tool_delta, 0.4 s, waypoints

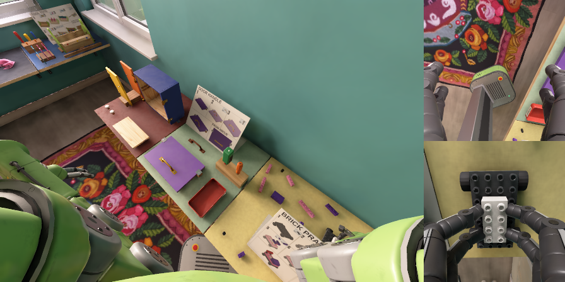R 594 901 40, 0 100 1, 69 -1 72, 24, tips 19 -19 145, 18 21 145, -18 20 145, -18 -20 145. L -530 628 207, 0 100 0, 51 0 86, 126, tips 18 74 147, 18 -74 147, -18 -74 147, -18 74 147. Base. Camera 956, 0 82 57, 100 0 0

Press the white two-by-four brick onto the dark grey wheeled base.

R504495512501501500485t500532483i500455472m500456472r500543472 L500500500500500500500 B500500500
